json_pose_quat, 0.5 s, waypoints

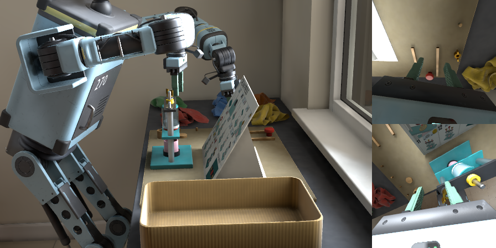R 335 91 234, 0 0 -100, -2 -100 0, 53. L 501 301 114, 17 1 -98, 0 100 1, 51. Base. Camera 784 -1715 654, -22 93 -28, 98 22 -3
{"right": {"position": [0.335, 0.091, 0.234], "rotation": [0.001, -1.000, 0.008, 0.000], "gripper": 0.053}, "left": {"position": [0.501, 0.301, 0.114], "rotation": [0.087, -0.001, 0.996, 0.005], "gripper": 0.051}, "base": [0.000, 0.000, 0.000]}

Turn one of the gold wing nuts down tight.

{"right": {"position": [0.298, 0.080, 0.234], "rotation": [0.000, -1.000, 0.007, 0.000], "gripper": 0.054}}
